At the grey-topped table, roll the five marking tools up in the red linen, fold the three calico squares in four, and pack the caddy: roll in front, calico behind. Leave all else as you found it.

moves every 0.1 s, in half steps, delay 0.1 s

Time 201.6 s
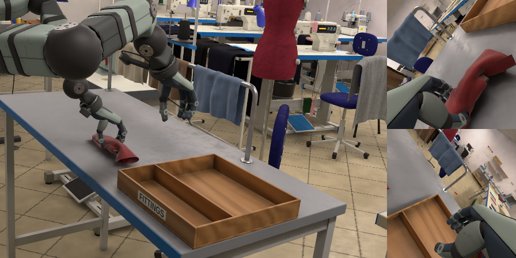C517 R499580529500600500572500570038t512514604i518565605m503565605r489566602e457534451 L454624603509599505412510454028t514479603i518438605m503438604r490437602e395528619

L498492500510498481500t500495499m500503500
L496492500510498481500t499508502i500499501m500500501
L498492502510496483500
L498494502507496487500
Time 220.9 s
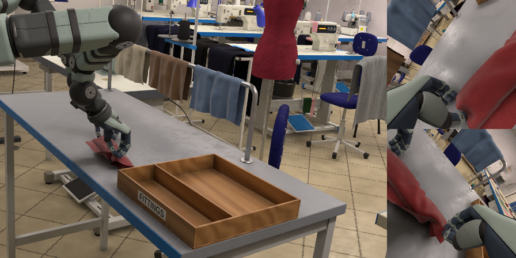C517 R461622570500600501588500547000t513538602i518547605m503545604r489543602e466530519 L447629629497600499410497456032t513483605i518439605m503439605r490438602e383527634

hold
hold
Li500499500
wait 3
Lm500501500
hold
hold
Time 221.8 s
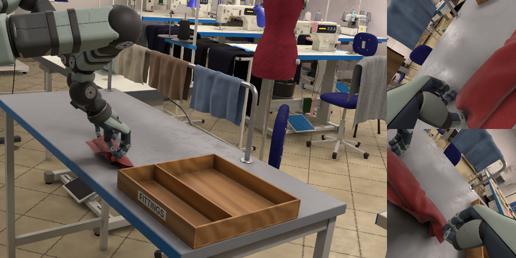C517 R461622570500600501588500547000t513538602i518547605m503545604r489543602e466530519 L446629629497600499410497456032t513483605i518439605m503438605r490438602e383527634

hold
hold
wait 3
R500492502
R504486504
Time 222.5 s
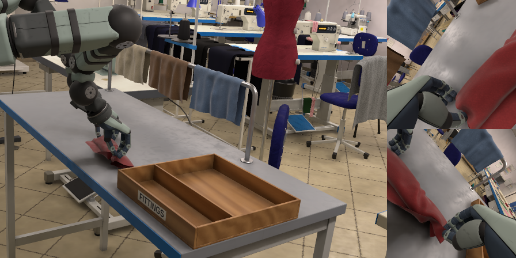C517 R461622570500600501588500547000t513538602i518547605m503545604r489543602e466530519 L446629629497600499410497456031t513483605i518439605m503439605r490438602e383527634

R507480507498502500500
R509476507
R513474509
R517476514
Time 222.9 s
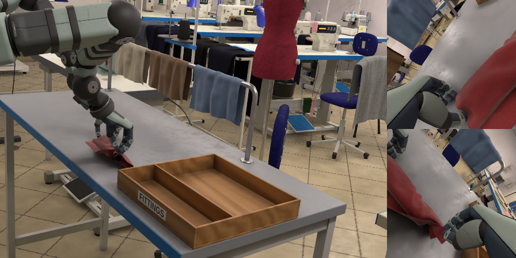C517 R463617571500600500589500547000t513538602i518547605m503545604r489543602e466526518 L446629629497600499410497456031t513483605i518439605m503439605r490438602e383527634

R517480516
R519482516
R521484516
R521486516 Li501500500
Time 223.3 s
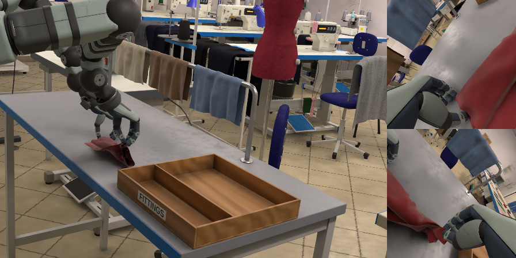C517 R467613575500600500589500546000t513538602i518547605m503545604r489543602e466524517 L446629629497600499410497456031t513483605i518438605m503439605r490438602e383527634

R517490514
R515494513
R511496509 Lm500499500
R508498505
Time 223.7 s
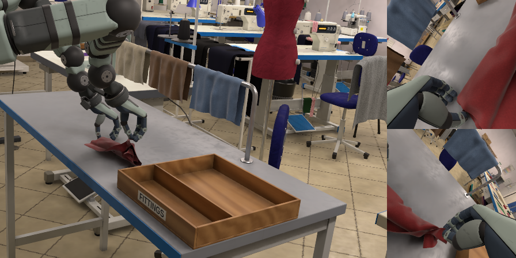C517 R471612578500600499589500546000t513538602i518547605m503545604r489543602e466524517 L446629629497600499410497456031t513483605i518439605m503439605r490438602e383527634

R504498502
Li499500500
hold
hold
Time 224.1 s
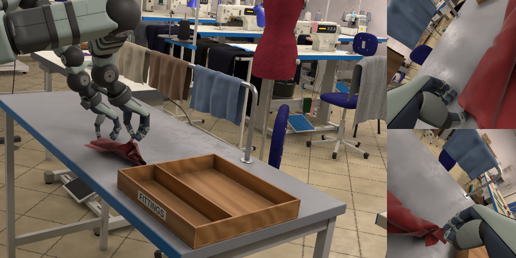C517 R472612579500600499589500546000t513538602i518547605m503545604r489543602e466524517 L446629629497600499410497456032t513483605i518439605m503439605r490438602e383527634

hold
hold
hold
hold
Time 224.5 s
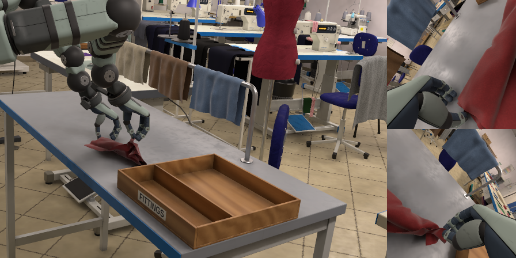C517 R472612579500600500589500546000t513538602i518547605m503545604r489543602e466524517 L447629629497600499410497456032t513483605i517439605m503438605r490438602e383527634

hold
hold
Li501500501
hold
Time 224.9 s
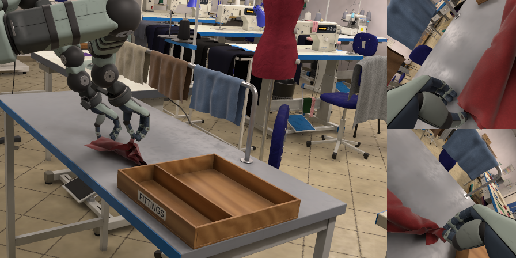C517 R472612579500600500589500546000t513538602i518547605m503545604r489543602e466524517 L447629629497600499410497456032t513483605i517439605m503438605r490438602e383527634

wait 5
Li500499500
hold
hold
hold
Li500499499
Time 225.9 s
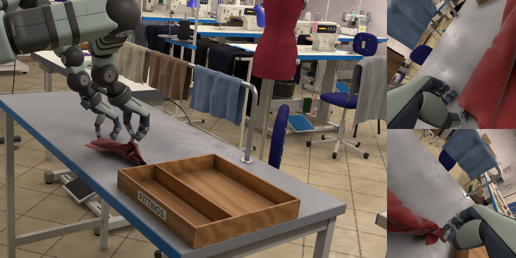C517 R472612579500600500589500546000t513538602i518547605m503545604r489543602e466524517 L446629629497600499410497456032t513483605i518438605m503438605r490438602e383527634

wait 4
Li499500501
hold
Lm500500501
hold
hold
Li501500500
hold
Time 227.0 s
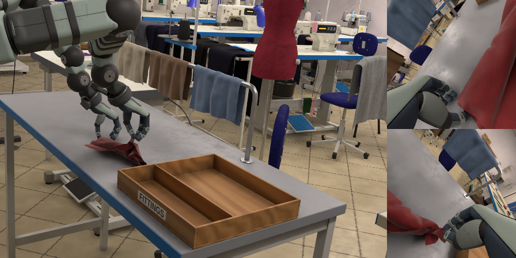C517 R472612579500600500589500546000t513538602i518547605m503545604r489543602e466524517 L447629629497600499410497456032t513483605i517439605m503438605r490438602e383527633

hold
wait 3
Li500499500m500500499
hold
hold
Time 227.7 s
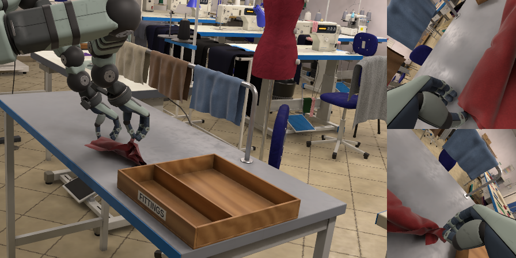C517 R472612579500600500589500546000t513538602i518547605m503545604r489543602e466524517 L447629629497600499410497456032t513483605i518439605m504439605r490438602e383527634

Lm500500501
Lm500500501
hold
hold
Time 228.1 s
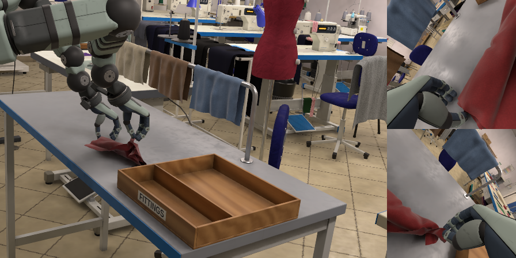C517 R472612579500600500589500546000t513538602i518547605m503545604r489543602e466524517 L446629629497600499410497456032t513483605i518438605m504439605r490438602e383527634

hold
hold
hold
hold
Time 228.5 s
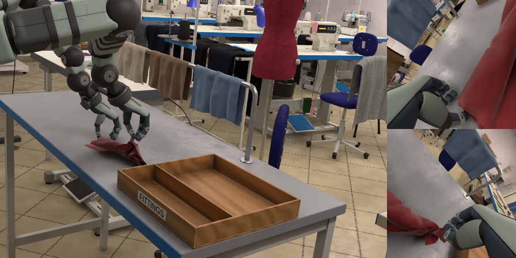C517 R472612579500600500589500546000t513538602i518547605m503545604r489543602e466524517 L447629629497600499410497456032t513483605i518438605m504439605r490438602e383527634

hold
hold
hold
Li499500501
hold
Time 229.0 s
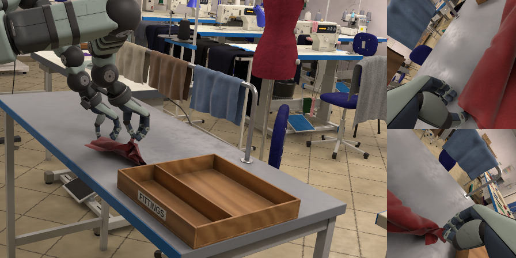C517 R472612579500600500589500546000t513538602i518547605m503545604r489543602e466524517 L447629629497600499410497456031t513483605i517439606m504439605r490438602e383527633

hold
hold
Li500499500
hold
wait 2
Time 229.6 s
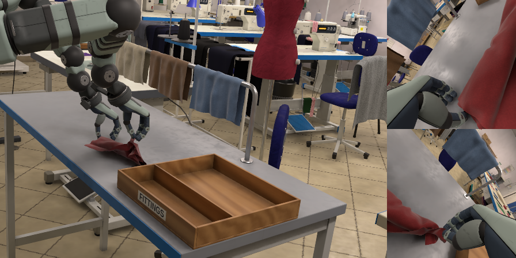C517 R472612579500600500589500546000t513538602i518547605m503545604r489543602e466524517 L447629629497600499410497456032t513483605i518439606m504439605r490438602e383527634

hold
Li501499500
hold
hold
Li500499500
hold
hold
hold
Li500499500
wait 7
L496494500500500500500i499499500
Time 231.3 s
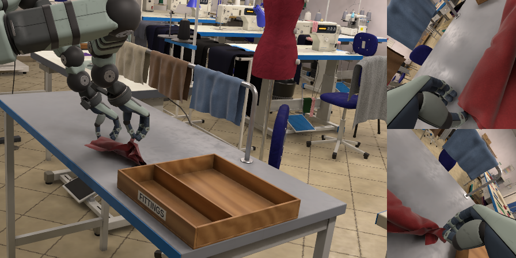C517 R472612579500600500589500546000t513538602i518547605m503545604r489543602e466524517 L447629629497600499410497456032t513483605i518439605m504439605r490438602e383527634

L494486499500502498500t500499500r500501500
L492474499503502494500i500501500
L488466495503500490500t500498500m500502500
L482462480505500488500t500497500r500504500
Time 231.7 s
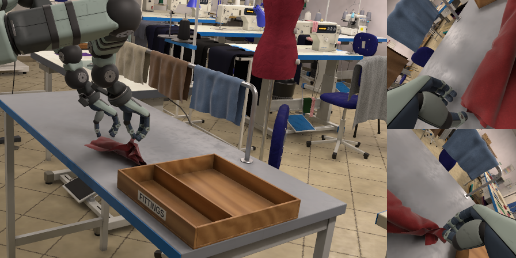C517 R472612579500600499589500546000t513538602i518547605m503545604r489543602e466524517 L445625629501600500410501456031t513482605i518439605m504439605r490439602e380523635

L475466465505500486500t500492498i500504499m500503499r500505500
L474480455508500485500t500499500i500502500m500501500r500501500e496494502
L475492451508498485500t500497500i500502500m500502500
L478504454505498488500t500503501i500499501m500500501r500499500
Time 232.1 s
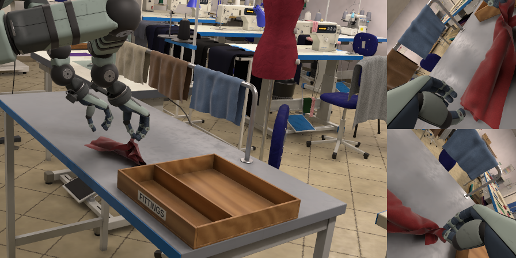C517 R472612579500600500589500546000t513538602i518547605m503545604r489543602e466524517 L440620620512599505411513456024t513478604i518441605m504441605r490441602e379521634

L484512460505498492500t500499500i500501500m500501500
L489516469505496494500t500501500
L491516473503496494500t500501500
L492512479
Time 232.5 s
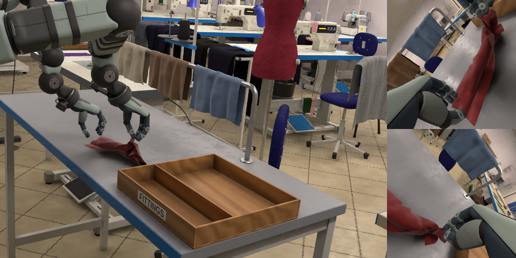C517 R472612579500600500589500546000t513538602i518547605m503545604r489543602e466524517 L438623613516598508413519455024t513479604i518442605m504442605r490441602e385525631

L495506485502498496500
L497504492
hold
hold
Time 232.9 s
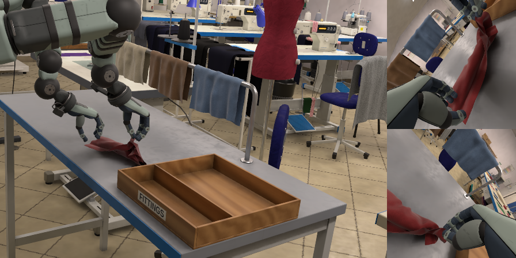C517 R472612579500600500589500546000t513538602i518547605m503545604r489543602e466524517 L438625612518598510413520454025t512479604i518442605m504442605r490441602e387527630

hold
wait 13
R496500496500496500500 L500494498498504502500t500499500
R495502493502494500500 L504490496498506504500t500497500i500501500m500501500r500502500
R491506491502492498500 L508484499497510506500t501492498i500504499m500502499
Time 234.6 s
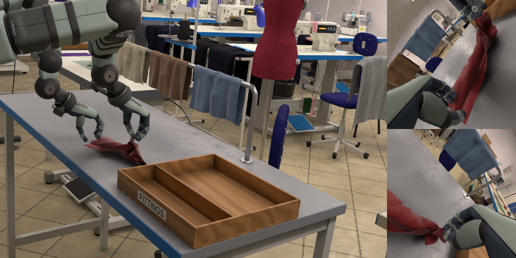C517 R472612579500600500588500548000t513538602i518547605m503545604r489543602e466524516 L438624612517598508412519456024t513479604i518442605m504442605r490441602e386525630

R489510487502490498500 L510480497497514508500t500498500i500502500m500503500
R488512483502484496500e513520471 L515476495497518510500t500499500i500501500m500501500r500502500
R486518481502480496500e513522467 L519474494495520510500t500497500i500501500m500501500r500503500
R484522480504482496500 L525478490497522510500t500500501i500501500m500502500r500502500
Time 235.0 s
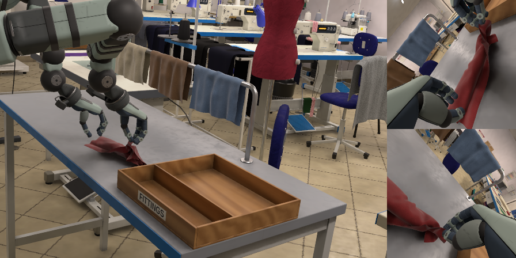C517 R470615576502600501583498556000t513538602i518547605m503545604r489543602e468527510 L441620611512599505407512465019t513475604i518444605m504444605r490444602e382519631

R484522480505486494500 L527484487497524508500t500499500i500501500m500501500r500503500
R487520485505488494500 L528490483497524508500t500496499i500503500m500502500
R491518489502490496500 L528494483497522506500t500499500i500501500m500502500
R489520489502490498500 L528498481499522506500i500499500m499500500
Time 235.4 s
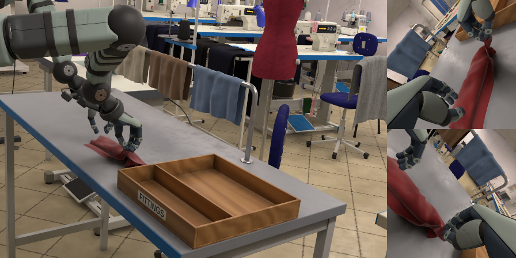C517 R467619572505600505576493564000t513538602i518547605m503545604r489543602e470530506 L447617608506600501402506482014t513473604i518446605m504446605r490447602e383518630

R487524487504488496500 L526500480499520506500t500497500i500501500m500501500r500501500
R489524487502486496500 L524502480500518504500t500501500i500500501m500501500
R493518491502488498500 L522504482500514504500i500502500m500501500
R494514495502490500500 L515504487500512502500t500497500m500501500
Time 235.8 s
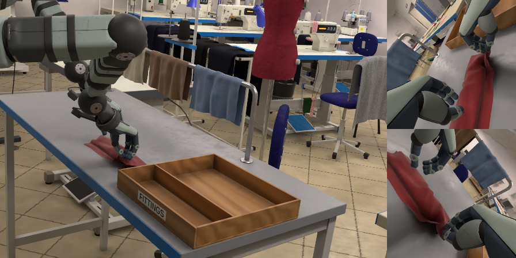C517 R465624570507600507570491571000t513538602i518547605m503545604r489543602e471534501 L453618604502600500400502496012t513472604i518446605m503447605r490448602e386519627

R494512495502492500500 L511504489498510502500t500500501i500502500
R494508495500494498500 L507504493500508502500t500499500i500501500
R494506497500496498500 L505502494t500495498i500505499m500503499
L500500496500502500500t500501500i500501500m500501500
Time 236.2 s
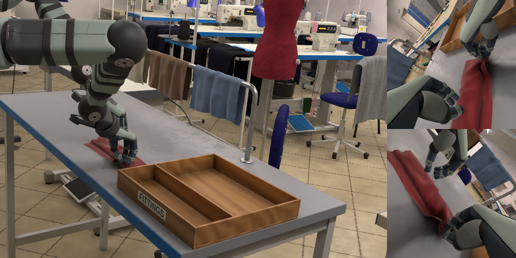C517 R465627569507599508566490574000t513538602i518547605m503545604r489543602e471536498 L456619602500600500400500503011t513471604i518448605m503448605r490448602e388520626

hold
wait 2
L498498500
hold
L498500500
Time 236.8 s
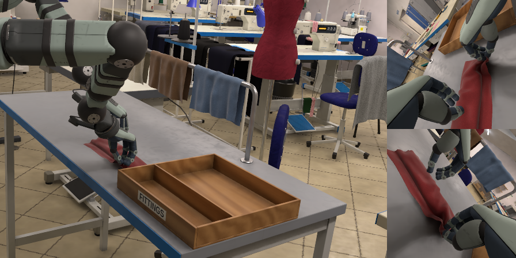C517 R465627569507599508566490574000t513538602i518547605m503545604r489543602e471536498 L456619601500600500400500503010t513472605i518449605m503449605r490448602e388520626

L498504498
L496512496
L496516496
L496516496
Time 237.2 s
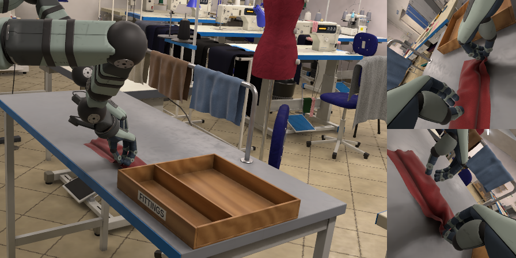C517 R465627569507599508566490574000t513538602i518547605m503545604r489543602e471536498 L456621601500600500400500503010t513472605i518449605m503449605r490448602e389522625

L496512496
L496508498
hold
hold
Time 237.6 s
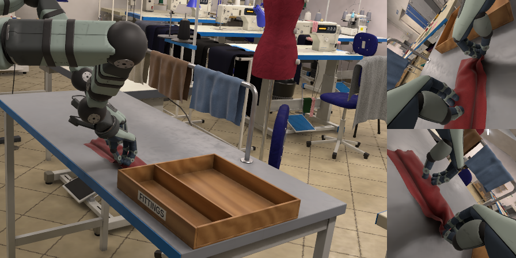C517 R465627569507599508566490574000t513538602i518547605m503545604r489543602e471536498 L456623600500600500400500503010t513472605i518449605m503449605r490448602e389523625

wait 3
L498500500
L498502500
L496506500
L496506500
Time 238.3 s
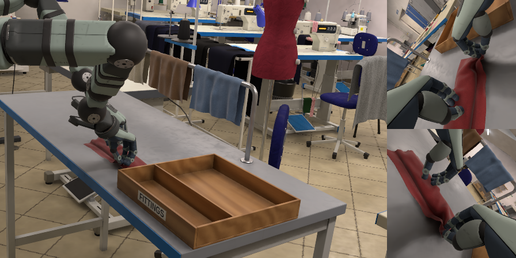C517 R465627569507599508566490574000t513538602i518547605m503545604r489543602e471536498 L456624600500600500400500503010t513472605i518449605m503449605r490448602e390524625

L498506500
L498498500
hold
hold
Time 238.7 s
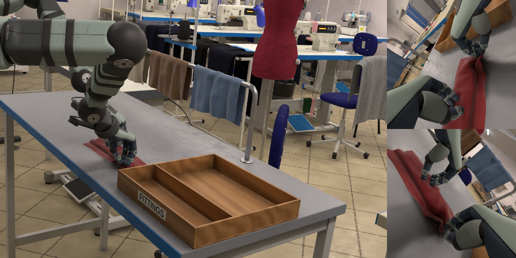C517 R465627569507599508566490574000t513538602i518547605m503545604r489543602e471536498 L456624600500600500400500503010t513472605i518449605m503449605r490448602e390524625

hold
hold
hold
hold
hold
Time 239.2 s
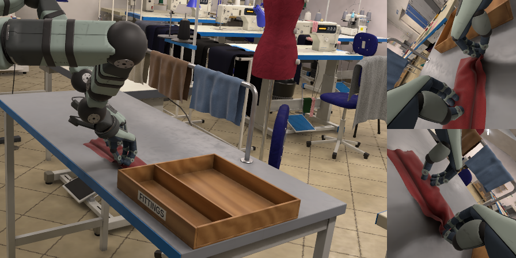C517 R465627569507599508566490574000t513538602i518547605m503545604r489543602e471536498 L456624600500600500400500503010t513472605i518449605m503449605r490448602e390524625

hold
hold
hold
hold
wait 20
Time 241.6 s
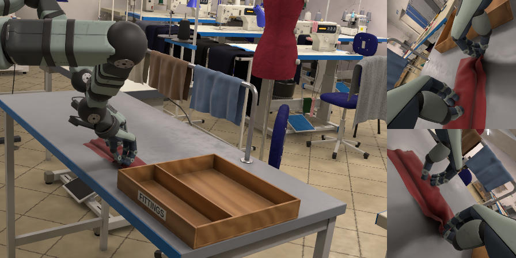C517 R465627569507599508566490574000t513538602i518547605m503545604r489543602e471536498 L456624600500600500400500503010t513472605i518449605m503449605r490448602e390524625

hold
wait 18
L496500500
hold
L498502502
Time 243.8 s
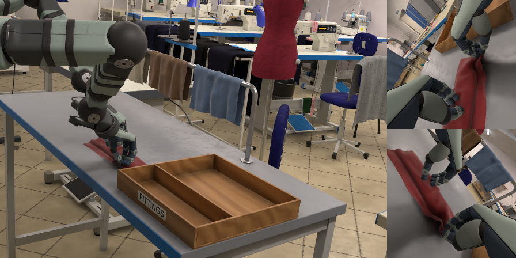C517 R465627569507599508566490574000t513538602i518547605m503545604r489543602e471536498 L456624600500600500400500503010t513472605i518449605m503449605r490448602e390524625

L498502502
L498504500
hold
hold
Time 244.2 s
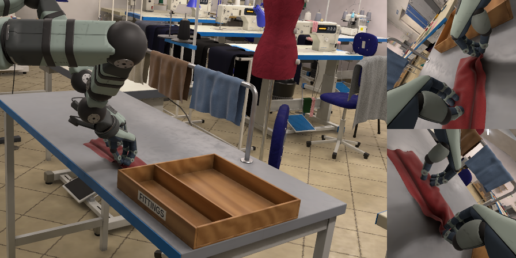C517 R465627569507599508566490574000t513538602i518547605m503545604r489543602e471536498 L456625600500600500400500503010t513472605i518449605m503450605r490448602e390524625

Lm500499501
hold
hold
hold
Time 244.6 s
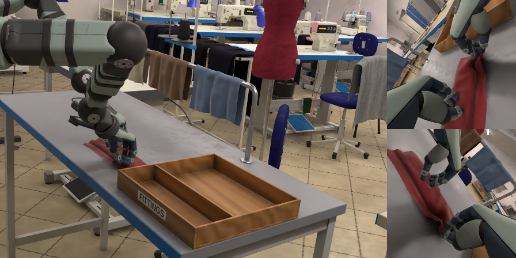C517 R465627569507599508566490574000t513538602i518547605m503545604r489543602e471536498 L456625600500600500400500503010t513472605i518449605m503450605r490448602e390524625

hold
Lm500498502
hold
Lm500497502
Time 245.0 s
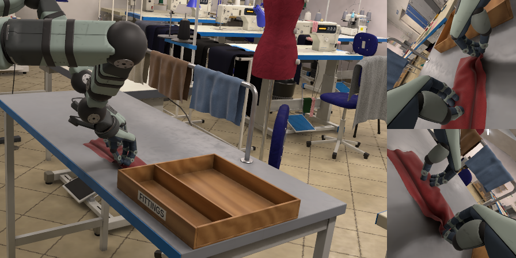C517 R465627569507599508566490574000t513538602i518547605m503545604r489543602e471536498 L456625600500600500400500503010t513472605i518449605m503450605r490448602e390524625

L496502500
R496498498
R495498493498502502500 Lm500496501
R495498491
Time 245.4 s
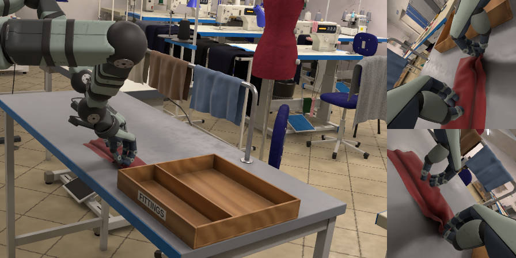C517 R464627568507599508566490574000t513538602i518547605m503545604r489543602e471536498 L456625600500600500400500503010t513472605i518449605m504450605r490448602e390524625

R493498491498502502500
R493498491498502502500
R493496491498504502500 L498500500
R493496491496504502500 Lm499496502
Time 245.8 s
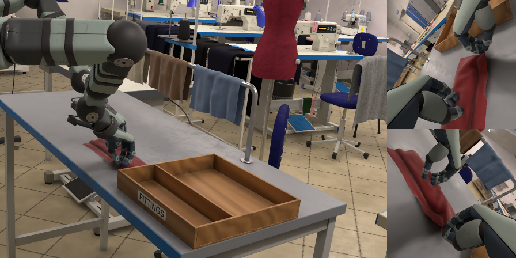C517 R463627566505600506568492573000t513538602i518547605m503545604r489543602e471535498 L456625600500600500400500503010t513472605i518449605m504449605r490448602e390524625

R493498491496502502500 L498502500
R493498493
hold
Lm500496502
